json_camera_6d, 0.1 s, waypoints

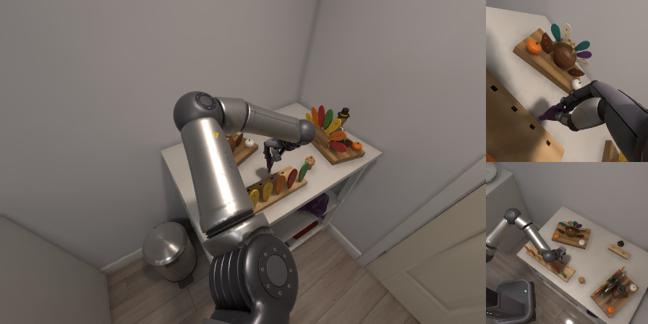R 101 -10 697, 2 70 71, -56 -59 59, 1, tips 13 31 104, 20 45 105, 5 44 105, -9 34 50. Base. Head -78 45. Camera 1456, 0 -71 -71
{"arm": {"position": [0.101, -0.010, 0.697], "rotation": [-0.828, 0.410, -0.383, -0.561, -0.585, 0.586], "gripper": 0.001, "thumb": [0.013, 0.031, 0.104], "index": [0.020, 0.045, 0.105], "middle": [0.005, 0.044, 0.105], "ring": [-0.009, 0.034, 0.050]}, "base": [0.000, 0.000, 0.000], "head": [-1.357, 0.785]}

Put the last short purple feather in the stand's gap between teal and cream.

{"arm": {"position": [0.035, -0.063, 0.699], "rotation": [-0.775, 0.495, -0.393, -0.630, -0.554, 0.544], "gripper": 0.000, "thumb": [0.014, 0.045, 0.098], "index": [0.018, 0.038, 0.102], "middle": [0.005, 0.036, 0.101], "ring": [-0.009, 0.034, 0.049]}, "base": [0.001, 0.000, -0.001], "head": [-1.348, 0.786]}
